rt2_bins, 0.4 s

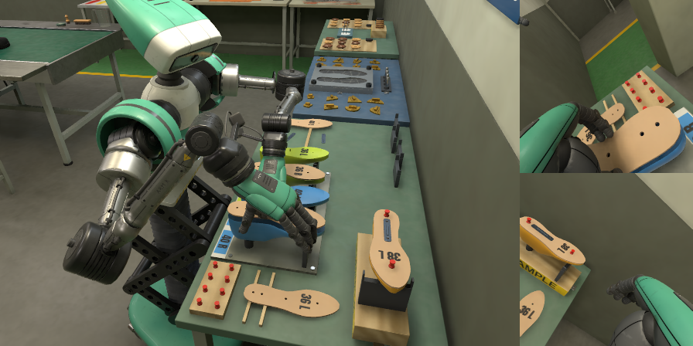R 429 -429 332, 0 0 -100, 100 0 0, 96, tips 15 -12 123, 21 106 124, 4 106 125, -13 107 122, -28 104 102. L 344 -156 157, 1 -1 -100, -3 100 -1, 41, tips 14 -18 124, 23 -73 125, 7 -76 126, -10 -43 56, -22 -42 51. Base. Camera 530 -924 802, -20 80 -56, 97 23 -3

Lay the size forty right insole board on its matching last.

0 128 128 128 128 128 128 0 128 128 128 128 128 128 128 128 128 128 128 128 128 128 128 128 128 115 128 128 128 186 128 128 128 128 128 128 128 128 128 128 128 128 128 128 128 128 128 128
